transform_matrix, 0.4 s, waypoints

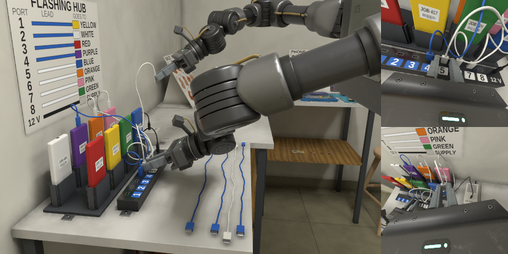R 637 -277 253, 79 29 -54, 34 -94 0, 11. L 626 -53 46, 91 -4 -42, -5 -100 0, 25. Base. Camera 416 777 394, 11 -95 -28, -99 -11 0
right matrix: 0.509 0.341 0.791 0.637 0.185 -0.940 0.286 -0.277 0.841 0.000 -0.541 0.253; gripper: 0.011
left matrix: 0.419 -0.046 0.907 0.626 -0.019 -0.999 -0.041 -0.053 0.908 0.000 -0.420 0.046; gripper: 0.025
base: 0.000 0.000 0.000

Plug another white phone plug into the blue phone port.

right matrix: 0.497 0.325 0.805 0.639 0.174 -0.946 0.274 -0.273 0.850 0.004 -0.527 0.251; gripper: 0.000
left matrix: 0.438 -0.093 0.894 0.592 -0.047 -0.996 -0.081 -0.044 0.898 -0.006 -0.440 0.063
